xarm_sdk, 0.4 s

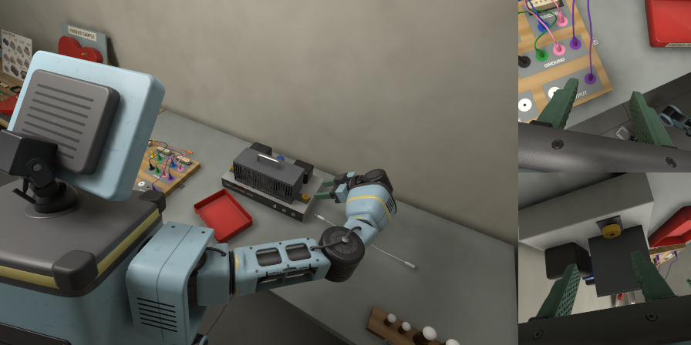R 527 -530 140, 32 71 -63, -91 41 0, 60. L 434 166 197, 34 -47 -81, -82 -57 0, 60. Base. Camera -157 -449 864, 70 15 -70, 21 -98 -1
right.set_servo_cartesian([527.3, -530.2, 140.3, -179.9, 51.2, -113.9])
right.set_gripper_position(466)
left.set_servo_cartesian([434.3, 166.2, 196.6, -179.7, -35.6, -55.1])
left.set_gripper_position(463)
base.move(0.0, 0.0, 0.0)

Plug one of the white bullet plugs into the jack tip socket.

right.set_servo_cartesian([526.2, -532.4, 140.2, -180.0, 51.2, -114.0])
left.set_servo_cartesian([432.8, 164.5, 197.5, -179.5, -35.6, -55.2])
base.move(-20.2, -20.5, -0.4)
